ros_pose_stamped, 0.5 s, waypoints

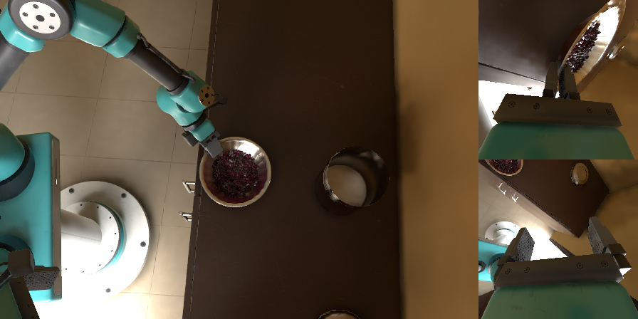R 391 -236 1370, 63 -3 -77, 50 -74 44, 94. L 626 109 881, 40 -57 -72, 41 -59 70, 8. Camera 653 -223 2017, 3 25 -97, 99 -12 0
right_pose: {position: {x: 0.3911, y: -0.2362, z: 1.3702}, orientation: {x: 0.881, y: 0.333, z: 0.308, w: 0.136}}
right_gripper: {position: 0.0940}
left_pose: {position: {x: 0.6263, y: 0.1093, z: 0.8812}, orientation: {x: 0.884, y: 0.276, z: 0.114, w: 0.358}}
left_gripper: {position: 0.0081}

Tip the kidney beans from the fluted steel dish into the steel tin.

right_pose: {position: {x: 0.3909, y: -0.2363, z: 1.3702}, orientation: {x: 0.881, y: 0.332, z: 0.308, w: 0.136}}
left_pose: {position: {x: 0.6295, y: 0.1100, z: 0.9629}, orientation: {x: 0.882, y: 0.278, z: 0.116, w: 0.363}}
left_gripper: {position: 0.0000}
